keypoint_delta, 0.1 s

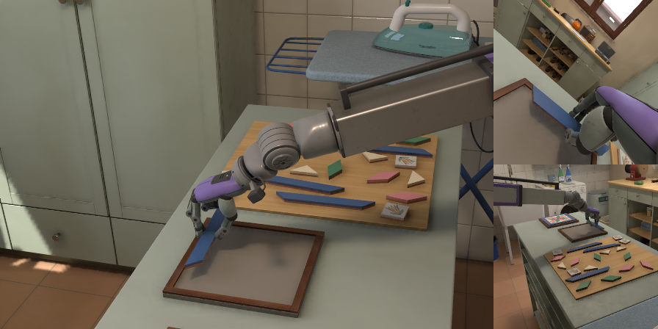R -103 760 1137, -12 99 4, -96 -12 24, 20, tips 15 30 121, 24 65 123, 7 65 123, -8 28 65, -17 31 57. Base. Camera 814, -2 48 88, 100 4 0

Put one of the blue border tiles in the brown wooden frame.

R494508480485498502513501495t501513496i499494499m500494497r500500500l500500501 B500500500
